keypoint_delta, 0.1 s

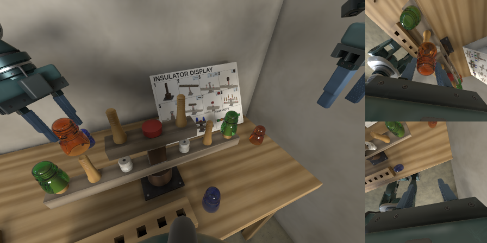R 298 158 257, 0 100 1, 97 0 24, 59. L -258 235 256, 32 94 -13, 42 -2 91, 46. Base. Head 0 40. Camera 534, 0 64 76, 100 0 0

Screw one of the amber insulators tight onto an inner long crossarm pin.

R500500500 L500518497494502489506499506 B500500500 E501501
